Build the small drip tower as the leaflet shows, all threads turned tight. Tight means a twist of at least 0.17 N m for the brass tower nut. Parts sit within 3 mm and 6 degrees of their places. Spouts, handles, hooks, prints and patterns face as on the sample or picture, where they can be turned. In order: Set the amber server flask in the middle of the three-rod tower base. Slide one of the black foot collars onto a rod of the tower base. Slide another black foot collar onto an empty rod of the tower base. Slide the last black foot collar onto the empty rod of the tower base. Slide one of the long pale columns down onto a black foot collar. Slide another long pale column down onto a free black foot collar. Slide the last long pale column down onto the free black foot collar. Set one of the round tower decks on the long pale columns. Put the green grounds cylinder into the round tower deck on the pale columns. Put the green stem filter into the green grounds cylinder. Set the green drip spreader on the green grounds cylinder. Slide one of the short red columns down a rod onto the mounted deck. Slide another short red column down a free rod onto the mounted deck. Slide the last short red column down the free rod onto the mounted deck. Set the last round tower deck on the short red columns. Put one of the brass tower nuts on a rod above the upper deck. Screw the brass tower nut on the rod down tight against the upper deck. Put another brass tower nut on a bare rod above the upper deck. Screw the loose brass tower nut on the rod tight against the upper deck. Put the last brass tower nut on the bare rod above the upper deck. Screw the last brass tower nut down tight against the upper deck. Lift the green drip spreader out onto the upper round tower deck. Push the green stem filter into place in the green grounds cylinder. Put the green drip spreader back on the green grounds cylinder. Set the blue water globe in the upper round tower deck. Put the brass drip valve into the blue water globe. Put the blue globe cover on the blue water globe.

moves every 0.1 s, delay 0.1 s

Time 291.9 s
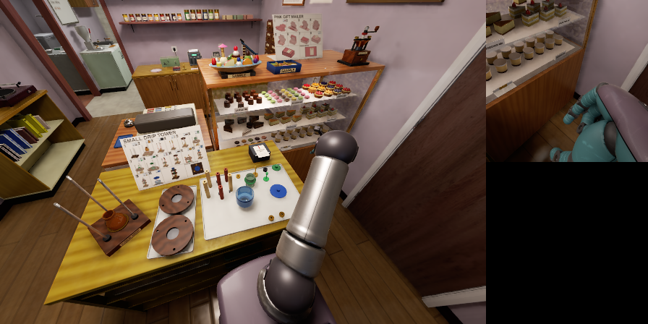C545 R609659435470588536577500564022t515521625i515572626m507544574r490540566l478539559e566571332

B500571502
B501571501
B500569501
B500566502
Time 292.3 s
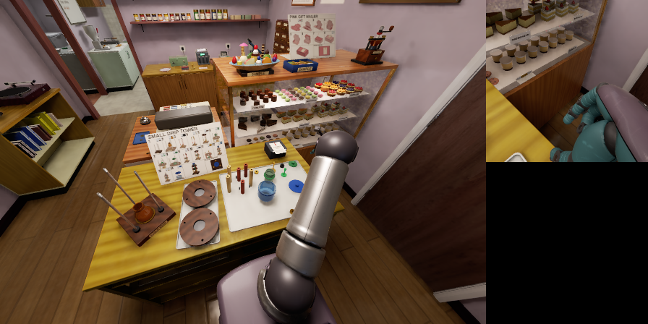C545 R610659435470588536577500564022t515521625i515572626m507544574r490540566l478539559e564571332

B500560502
B501553501
B501544501
B500535501
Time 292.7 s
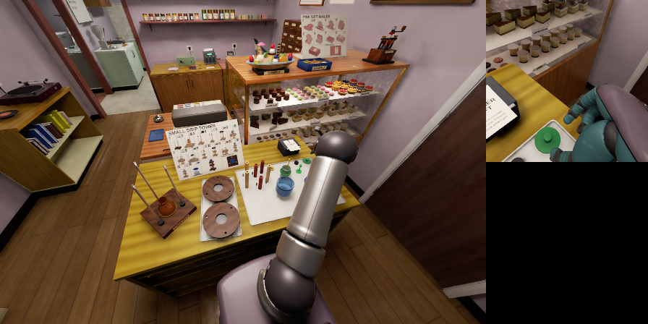C545 R610659435470588536577500564022t515521625i515572626m507544574r490540566l478539559e564571332

B500525501
B500514500
hold
hold
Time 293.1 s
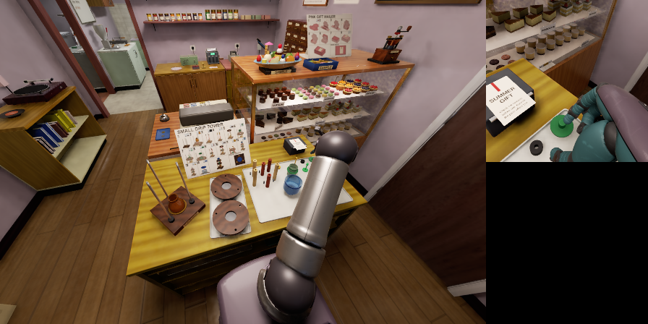C545 R610659435470588537577500564022t515521625i515572626m507544574r490540566l478539559e565571332

hold
hold
hold
R497506502499501499500
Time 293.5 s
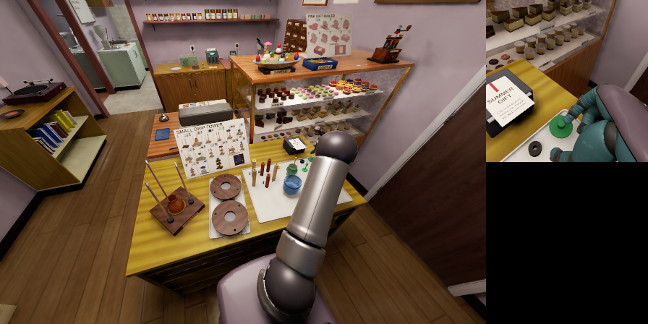C545 R610659435470588536577500564022t515521625i515572626m507544574r490540566l478539559e564571332

R496515507498502498500
R494528512497503498500
R493537514498503498500
R493541513
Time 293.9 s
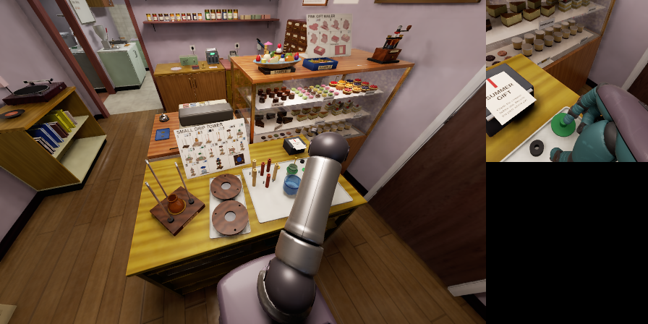C545 R609665437472590535578500562022t515521625i515572626m507544574r490540566l478539559e562574335

R494541510501500500500
R495533506502498501500
R496525502503496502500
R497513501
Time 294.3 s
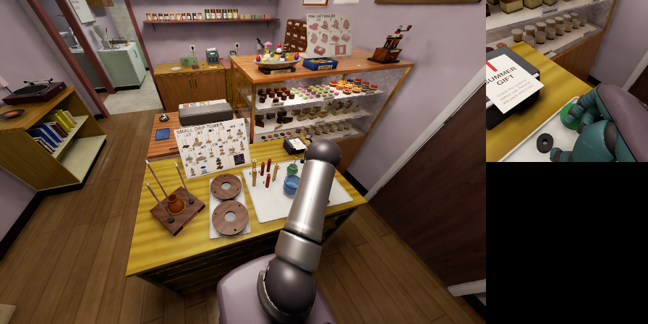C545 R607679441471589535578500563022t515521625i515572626m507544574r490540566l478539559e565585340

hold
hold
hold
hold
hold
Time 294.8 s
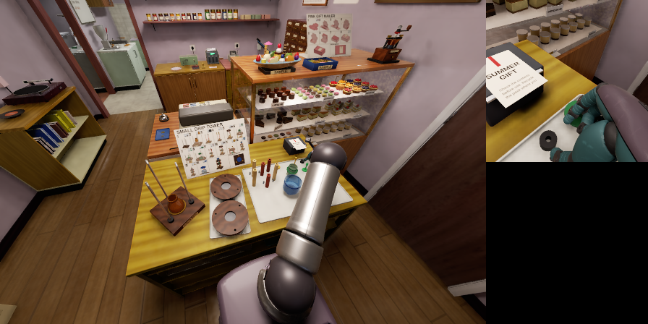C545 R606681441470588536577500564022t515521625i515572626m507544574r490540566l478539559e567586339

hold
R500499499
R501499499
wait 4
R498502500
R496507502
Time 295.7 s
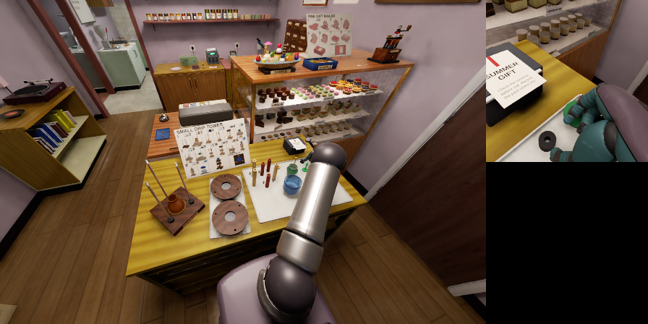C545 R607681441470588536577500564022t515521625i515572626m507544574r490540566l478539559e567587339

R494513505
R493517506
R493518507
R494517506
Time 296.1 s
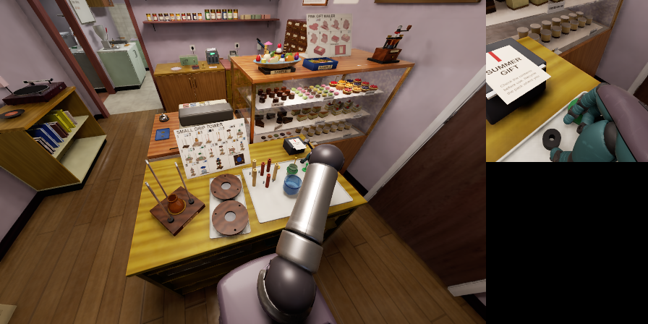C545 R605686443470588536577500564022t515521625i515572626m507544574r490540566l478539559e567591341

R495513505
R496509503
hold
hold
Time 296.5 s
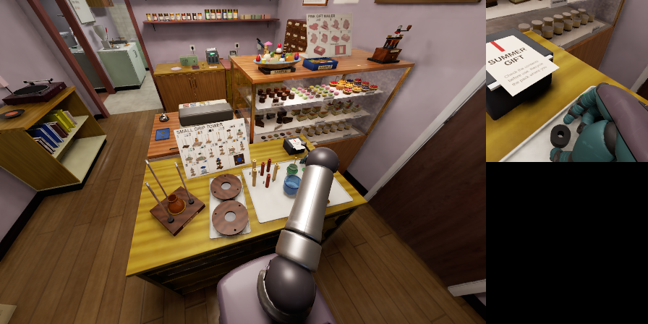C545 R604690445470588536577500564022t515521625i515572626m507544574r490540566l478539559e566594343

hold
Rt500504500i500493500
hold
Rt500505500i500492500
Rt500505500i501492500
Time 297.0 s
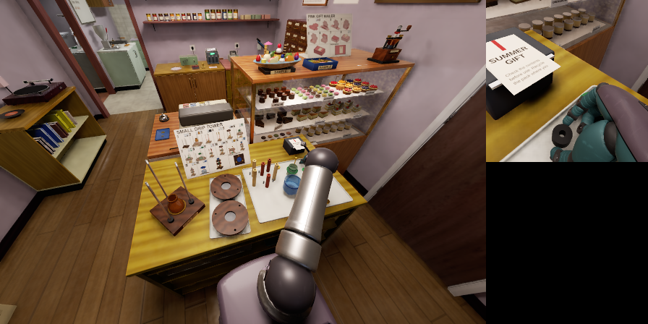C545 R604691445470588536577500564018t515523625i515568626m507544574r490540566l478539559e566595343

Rt500505500i501492500
Rt500503499i501494498
Rt501510497i502488496m500500498r500500498l501500499
Rt501517495i503483494m500500497r500500497l501500497
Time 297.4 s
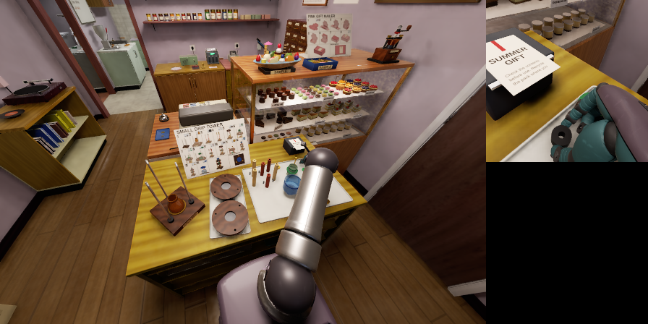C545 R604691445470588536577500564014t515525625i515563626m507544574r490540566l478539559e566595343

R499496499t501514497i502487496
R499489499500499500500t501509498i501492498m500500497r500500497
R497477500499498499500m500500497r500500497l501501498
R494464500497495497500m500500497l501501498
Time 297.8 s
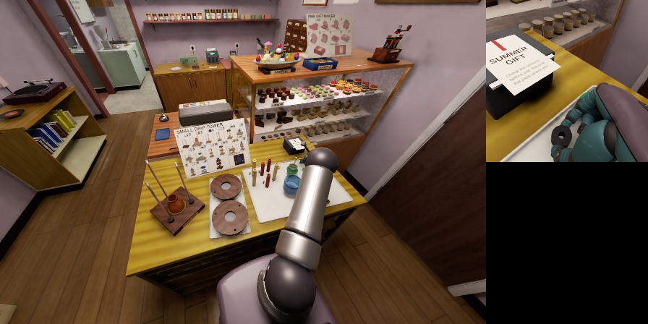C545 R603689445470588536576500565013t515525624i516563626m507544570r490540563l479539556e565593343

R486453500495492496500m500500497r500500497l500501498
R479446499494489494500m500500497l500500498
R469444497494487494500m500500497r500501497l500500498
R460445494495486494500
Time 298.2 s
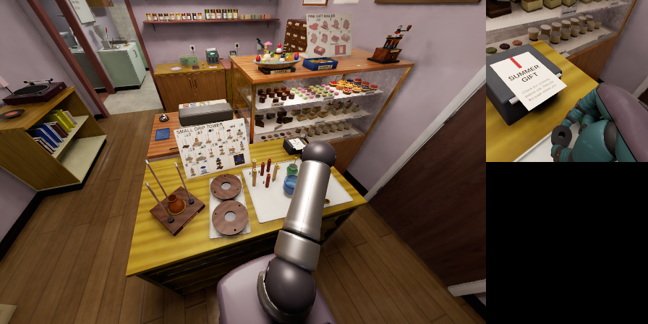C545 R599674445471592528570500571013t515525624i516563626m507544566r490540560l479540554e558582341

R453450491495485494500m500500498l500501498
R448455488496484495500
R444460486497483496500r500501499
R442463483498483497500
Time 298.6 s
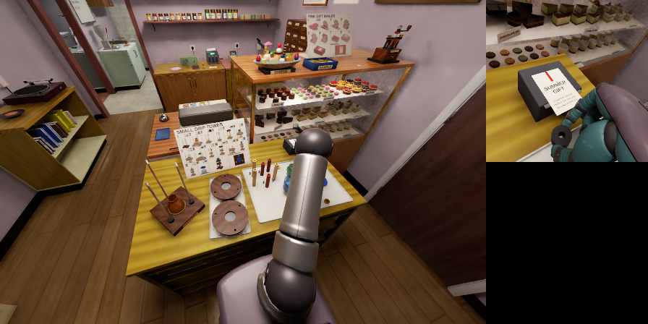C545 R586660443474595519558500581013t515525624i516563626m507544564r490541558l478541552e551572338

R442465481498483497500t501510498i501491497r500501499
R441467480498483497500t501509498r499501499
R441469479499482498500
R440470478499481499500i501492498e485474475
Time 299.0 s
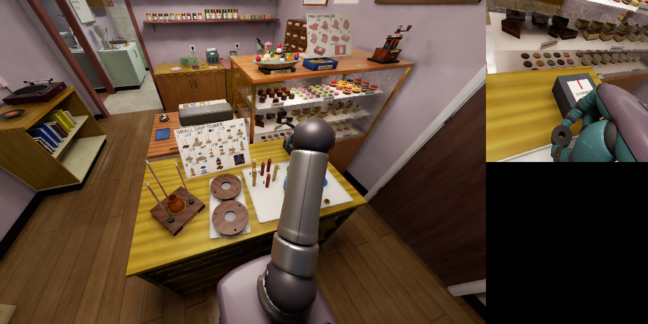C545 R566648437474596512541500591013t515525624i515563626m507544564r490542557l478541551e544560329

R441471476500481500500e488476475
R440472476500481501500t501511498i501490497m500501499r500501500
R440474476500481501500t501508498i501491497
R440474475500480502500t501509498i501490497
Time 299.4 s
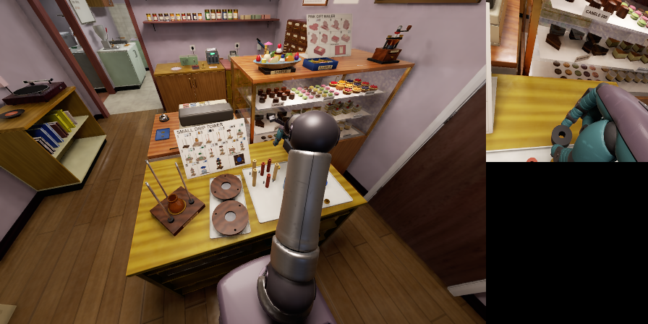C545 R546638429473596506521499598013t516526624i515564626m507545564r490542557l478541551e540551321

R441474475500480502500
R441474475500480503500i501491498
R441475475499480503500
R440476475499479504500
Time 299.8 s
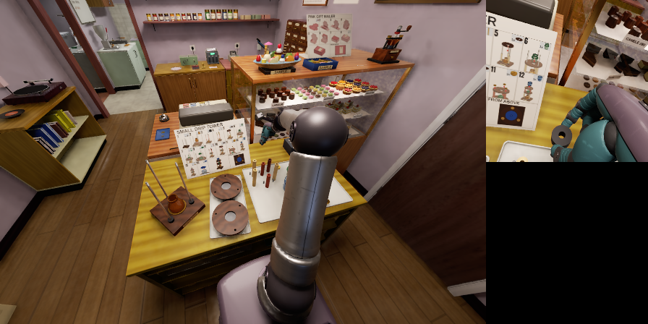C545 R526630421471596500498500600014t516525624i515563626m507545563r490543557l478541551e538546313

R440477474499479504500
R440477474499479504500
R440477474499479504500
R440477474498479504500
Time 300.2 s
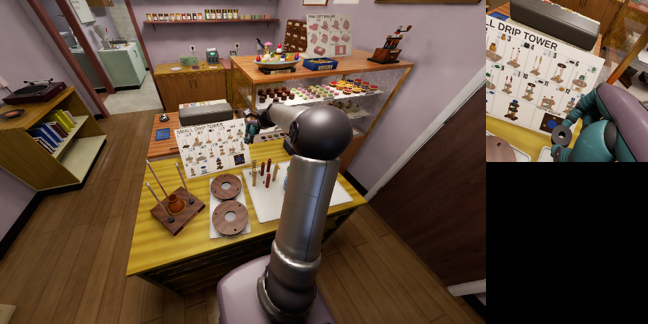C545 R505622413468594491474500596014t516525624i515563626m507545563r490543557l478541551e536543308

R440478474498479505500
R440478474498479505500
R440479474498479504500
R440480473497479504500
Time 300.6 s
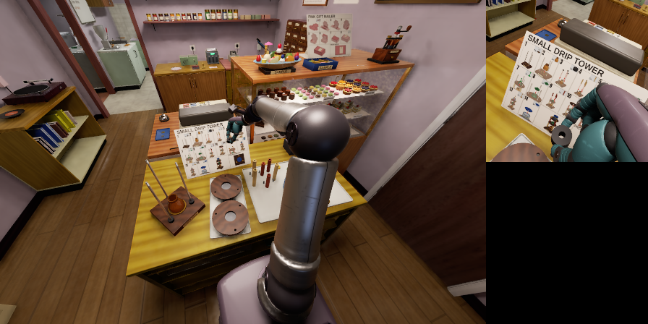C545 R485614404467593481451500587014t516525624i515563626m507545563r490543557l478541551e534542308

R439480473497479503500
R439481473497479503500
R439482474497479503500
R438482473497479503500
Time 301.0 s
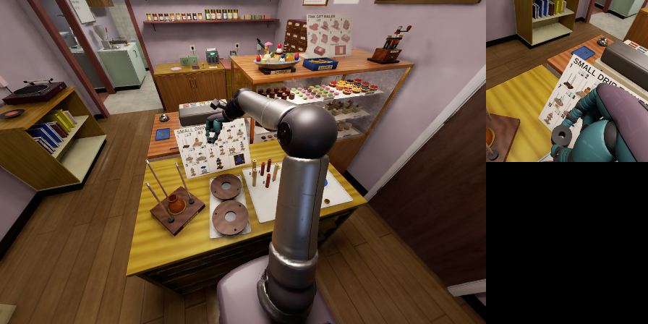C545 R464608395470591471431501572014t516525624i515563626m507545563r490543557l478541551e531544311

R438484473497479503500
R438485473498479502500
R438487473498479502500
R437488473498479501500
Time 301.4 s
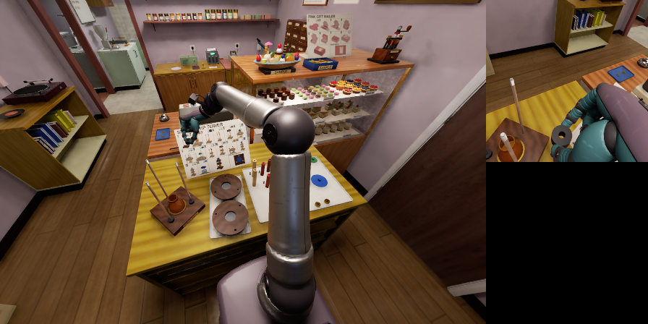C545 R443602386476589461415500553014t516525624i515563626m507545563r490543557l478541551e524548317

R437491473499480501500
R437496473499480501500
R442502474500481501500
R449510477500483500500
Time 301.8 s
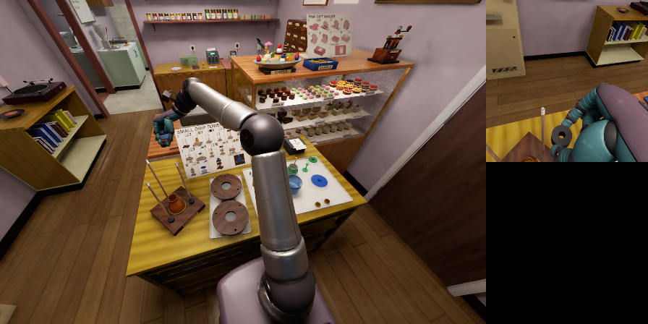C545 R422599377486588455405500531014t516525624i515563626m507545563r490543557l478541551e512557325

R460515481500486500500
R472520487500489500500
R484519492500493501500
R493517496501496501500
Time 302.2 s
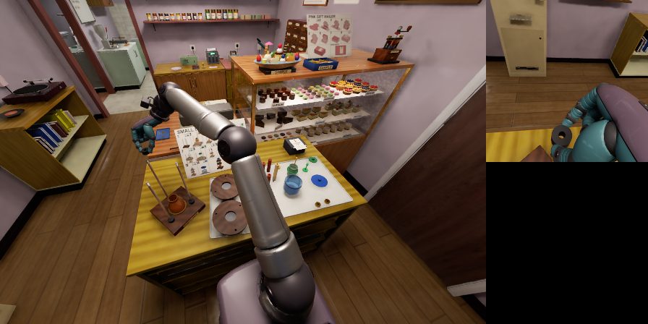C545 R406605370495588453401501512014t516525624i515563626m507545563r490543557l478541551e497569330

R498511497501498501500
hold
R501502499
hold
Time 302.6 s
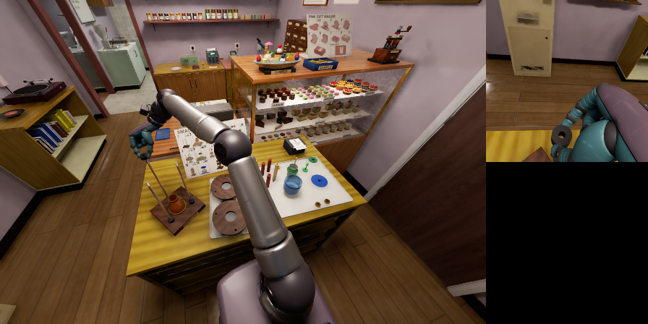C545 R404609369496588453400500509014t516525624i515563626m507545563r490543557l478541551e497569331

hold
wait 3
R503499499
R504499500
hold
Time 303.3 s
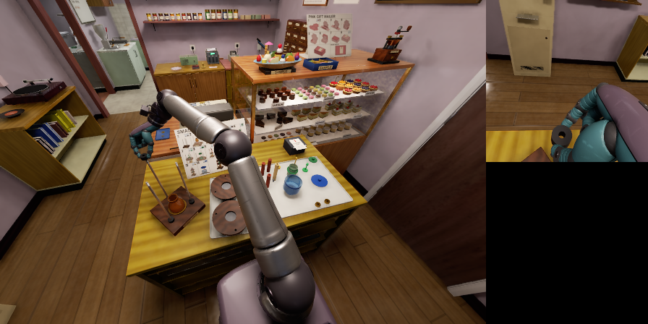C545 R404609369496588453400500509014t516525624i515563626m507545563r490543557l478541551e497569331

hold
hold
R501500499
R501502499
R500505499
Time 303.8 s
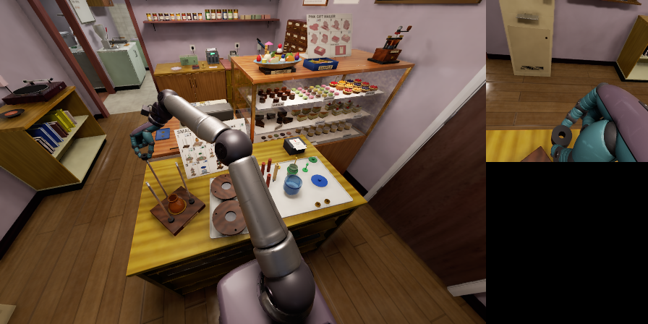C545 R405609369496588453400500509014t516525624i515563626m507545563r490543557l478541551e497569331

R500508499501500499500
R501512499
R501516499
R501523499
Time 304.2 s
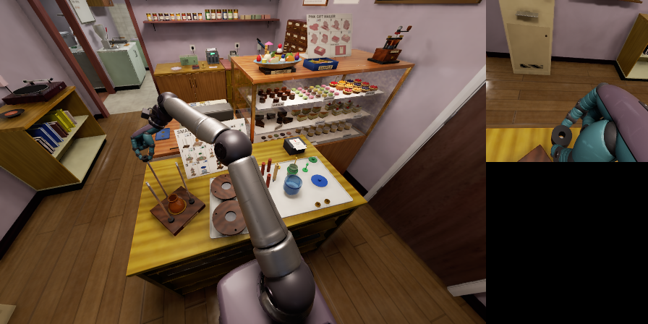C545 R404612369496589454400501509014t516526624i515563626m507545563r490543557l478541551e497570331

R501530500
R502540499
R502547499
R502552499
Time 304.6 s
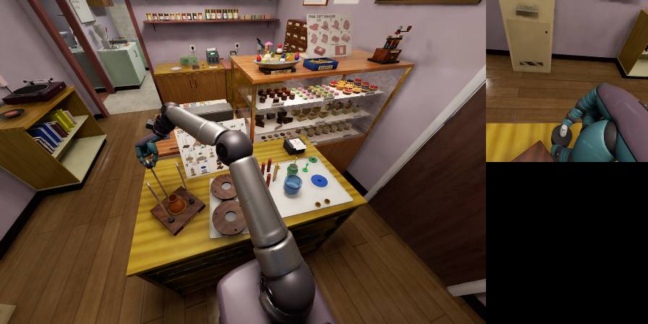C545 R404623369497589454400501509014t516526624i515563626m507545563r490543557l478541551e498571332

R502554499t500508498
R501556499
R502556499
R502556499
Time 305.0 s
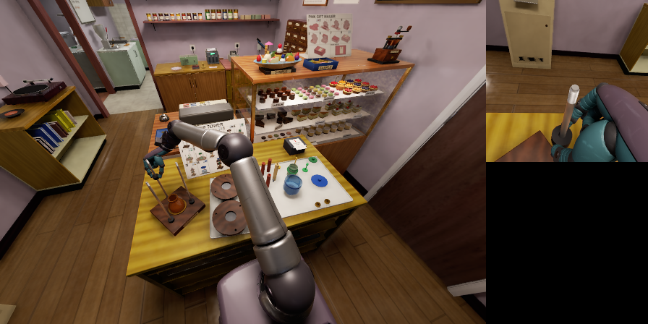C545 R404642369496589454400501509014t515525624i515563626m507545563r490543557l478541551e498575336

R502555500
R501555499e493526510
R501555499e492528510
R501554499e492529510
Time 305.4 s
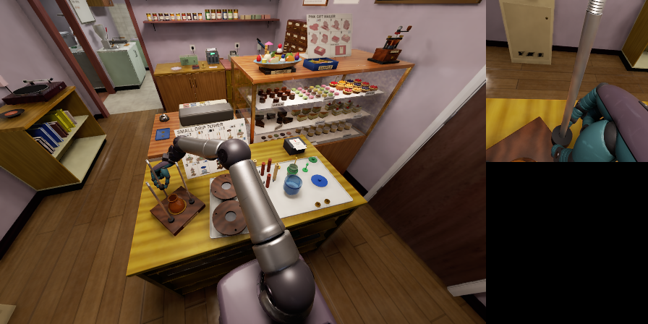C545 R404661369496589454400501509014t515525624i515563626m507545563r490543557l478541551e497583340

R502552500e493530510
R502546500
R501538499
R501527499
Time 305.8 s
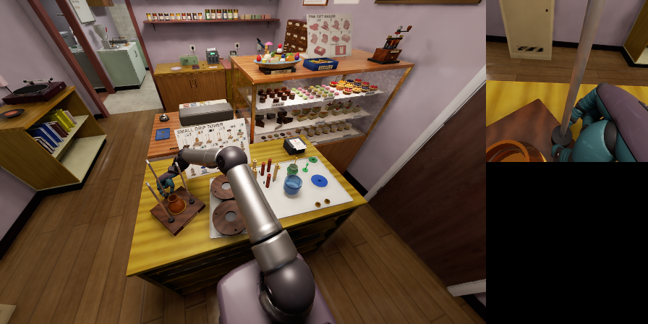C545 R404678369496589454400501509014t515526624i515563626m507545563r490543557l478541551e495592343

R501517499t501506499i501493498
Rt500502500i500498500
Rt500499500i500501500
Rt500497500i500504500
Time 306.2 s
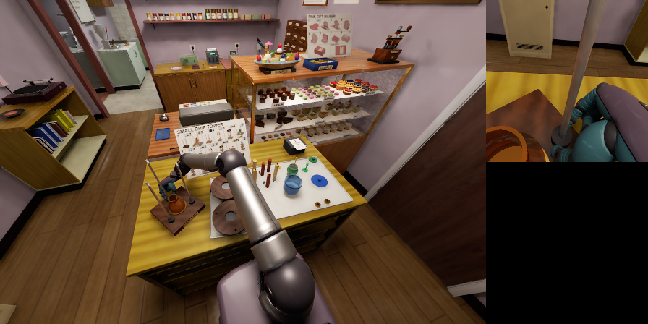C545 R404684369496589454400501509015t515525624i515563626m507545563r490543557l478541551e494597344

Rt500495500i500506500
Rt500492500i500512500m500498503r500500503l500499502
Ri500512499m500500506r500498506l500498505
Rt500496500i500511499m499500506r500499504l500499504
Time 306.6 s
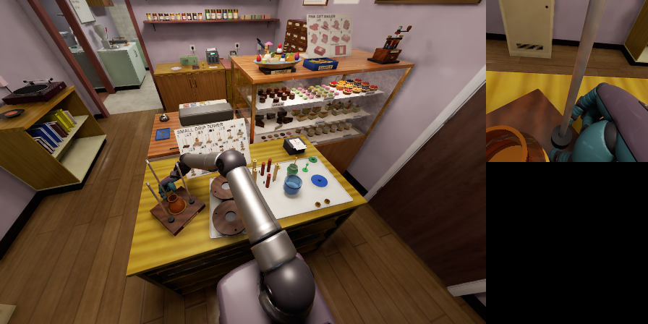C545 R404684369496589454400501509023t515519624i515570626m507544565r490543558l478541552e494597344

Ri500507499m499500506r500497504
Ri500499500m500499505r500498503l501500502
Ri500496501m500499504r500499503
Ri500495501
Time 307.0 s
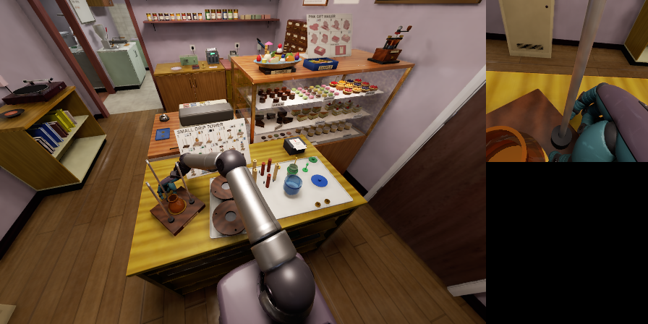C545 R404684369496589454400501509028t515517624i515576625m506544573r490540564l478540557e494597344

Rr500500502l500500502
Rm500500501r500500502
Rr500500501
Rt499499500l501500501
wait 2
R502495502
R503489505t500504500i500499500
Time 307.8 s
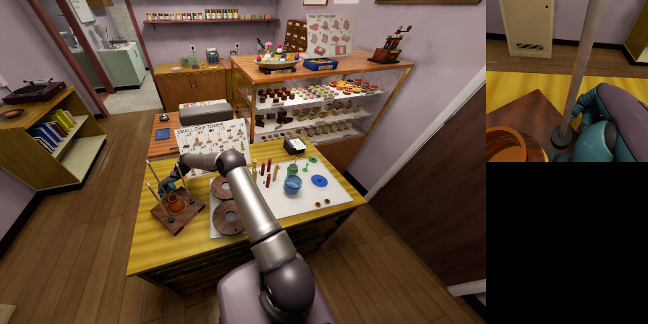C545 R404684369496589454400501509027t515517624i515574626m506543574r490540566l479539559e494597344

R506481511499499501500t500505500i500495499
R510476516t501511499i501489498m500500497r500500498l500500498
R517472522498499500500t500502500i499500500m500501500r500501500l500500501
R525469526498500500500m500500501
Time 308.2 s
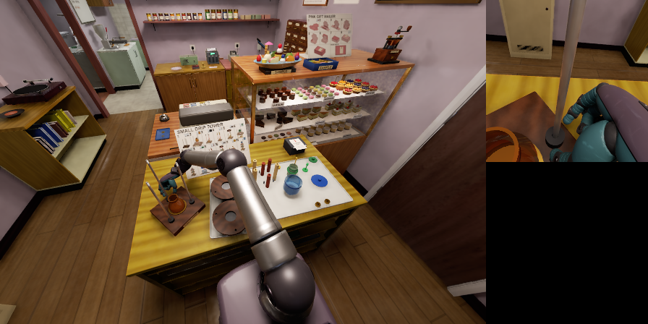C545 R406680372496588453400500508020t515522624i516569625m506543574r490540566l479539559e495596344

R535468530498501500500i499506501m500500502r500500501l500500501
R543469532498502501500i500502500
R550471533498503501500
R553473532498504500500
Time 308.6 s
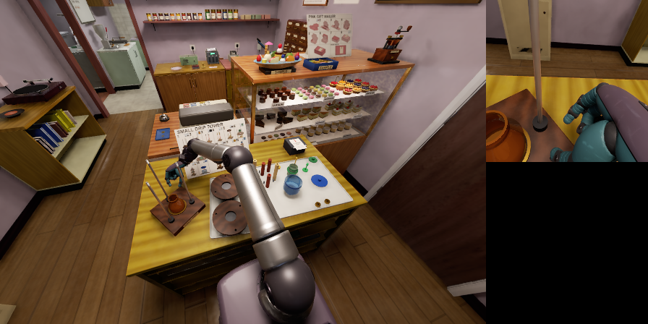C545 R416670382496587452400500509022t515521624i515572625m506544574r490540566l478539560e501594346

R555473530499506500500
R557475528499508500500
R559475525500509500500
R560476524500510500500
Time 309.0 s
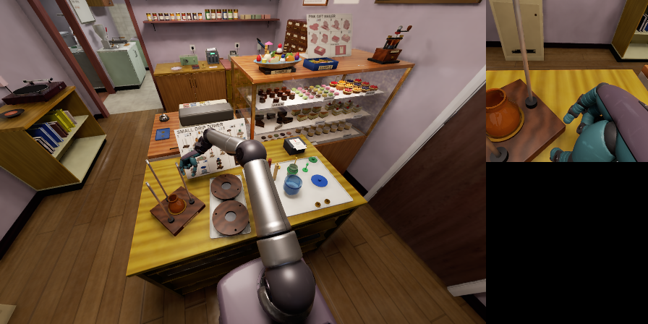C545 R433661392492587451401500516022t515521624i515572625m506544574r490540566l478539559e512589347

R560476522501511500500
R561477521501512500500
R562478519501513499500
R563479518501513499500
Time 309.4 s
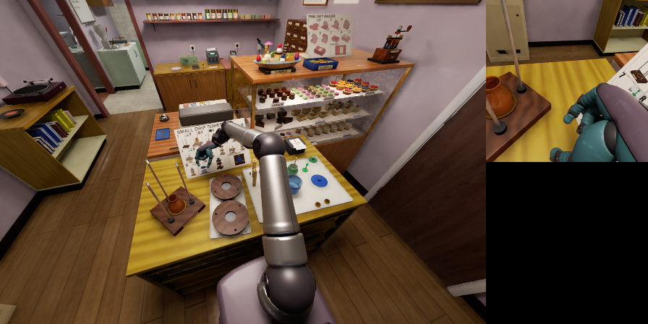C545 R453653401486587453404500528022t515521624i515572625m506544574r490540566l478539559e525581346

R563480517501513499500
R563481516502514499500
R564482516502514499500
R564484515501514499500
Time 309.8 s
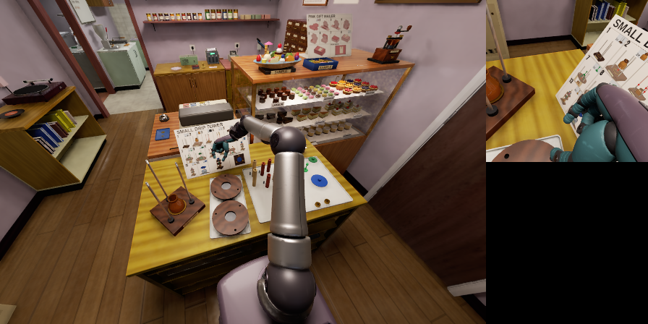C545 R474646407480588456410500543022t515521624i515572625m506544574r490540566l478539559e537573341

R565487516501513500500
R565491516501512500500
R565495516501512500500
R564500516500511499500
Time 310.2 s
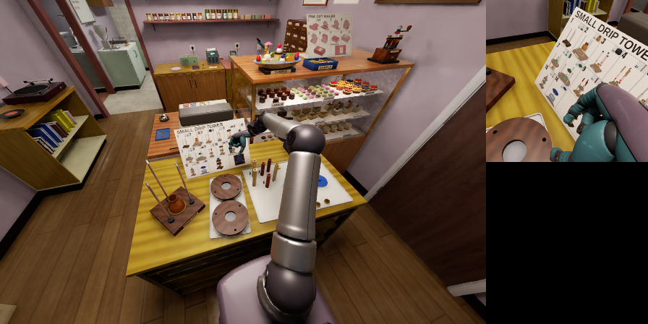C545 R495642413473588462418500557022t515521624i515572625m506544574r490540566l478539559e547569337

R560507514500510500500e519509500
R555514512500509500500
R544520508500508500500
R532522504500506500500
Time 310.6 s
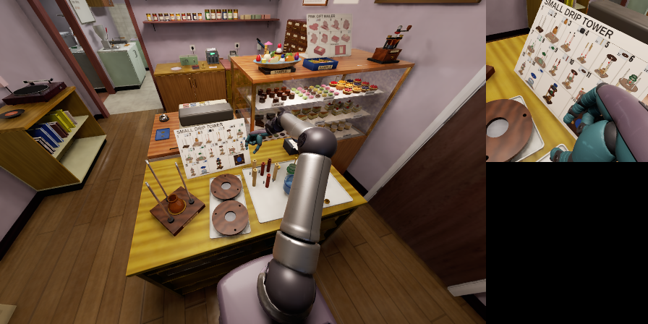C545 R517644419468588466426500567022t515521624i515572625m506544574r490540566l478539559e555573337

R518522500499504500500
R508518497
R502511497500501500500
hold
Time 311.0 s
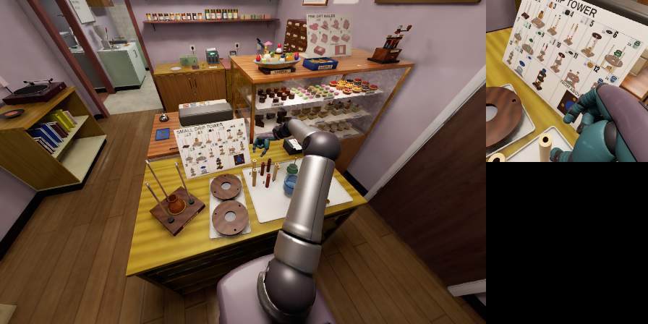C545 R524651420467588466429500571022t515521624i515572625m506544574r490540566l478539559e558575337

hold
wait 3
R499500499
R498500499
hold
